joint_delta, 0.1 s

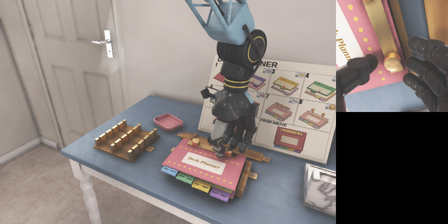R joints 30 59 9 78 -11 44 -7, 786 -332 80, 0 0 -100, 98 -18 0, 38, tips 0 -32 176, 30 30 178, 0 30 178, -30 29 178. Torso joints 562. Base. Camera 293 -522 450, 68 57 -46, 63 -77 -2

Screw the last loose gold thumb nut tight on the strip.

R535506557500431509288500t500500500i500499500m500500500r500500500 B500500500
